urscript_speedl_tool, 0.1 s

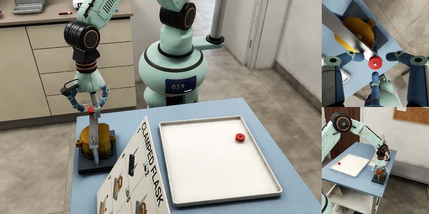R -225 567 756, -2 100 -3, -44 2 90, 54, tips 0 -36 137, 31 17 137, -29 17 137. Base. Camera 693, -1 59 81, 100 1 0

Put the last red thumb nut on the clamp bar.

speedl(in_tool([0.003, -0.003, -0.078, 0.00, 0.00, 0.00]), a=5)
rq_move(154)
set_thumb([0.000, 0.010, 0.002])
set_index([0.000, 0.000, 0.000])
set_middle([0.000, 0.000, 0.000])
set_base([0.000, 0.000, 0.00])
